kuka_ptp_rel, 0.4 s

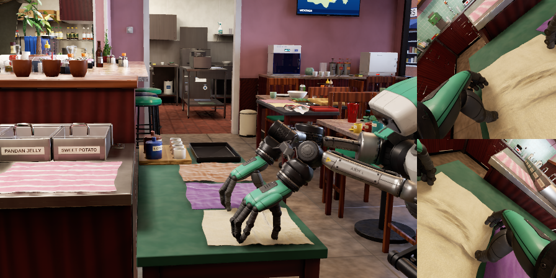R joints 125 17 -83 80 63 -80 65, 699 24 20, 2 7 -100, 100 0 2, 69, tips 15 4 124, 21 88 125, 4 89 125, -13 89 122, -27 88 110. L joints 124 53 -83 93 71 -72 43, 710 225 20, 4 -5 -100, -100 -1 -4, 69, tips 15 -5 125, 21 -88 126, 4 -89 126, -13 -89 121, -27 -88 110. Torso joints 33. Base. Camera 961 1243 432, -13 -97 -18, -99 13 2

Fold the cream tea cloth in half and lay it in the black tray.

R: PTP_REL {A1 -0.69, A2 0.19, A3 -0.28, A4 0.46, A5 -0.59, A6 0.41, A7 0.43}
R: GRIP(58.6)
R: SET_thumb({thumb_x 0.1, thumb_y 6.5, thumb_z 0.4})
R: SET_index({index_x 0.0, index_y -5.2, index_z 0.0})
R: SET_middle({middle_x -0.6, middle_y -5.7, middle_z 0.2})
R: SET_ring({ring_x 0.0, ring_y -2.8, ring_z 0.0})
R: SET_little({little_x -0.3, little_y -4.1, little_z 1.4})
L: PTP_REL {A1 -0.67, A2 0.09, A3 -0.15, A4 0.11, A5 -0.46, A6 0.61, A7 0.20}
L: GRIP(61.0)
L: SET_thumb({thumb_x -0.1, thumb_y -3.9, thumb_z 0.0})
L: SET_index({index_x 0.0, index_y 2.7, index_z 0.0})
L: SET_middle({middle_x 0.0, middle_y 5.2, middle_z 0.0})
L: SET_ring({ring_x -0.1, ring_y 4.1, ring_z 0.2})
L: SET_little({little_x -0.7, little_y 4.6, little_z 1.3})
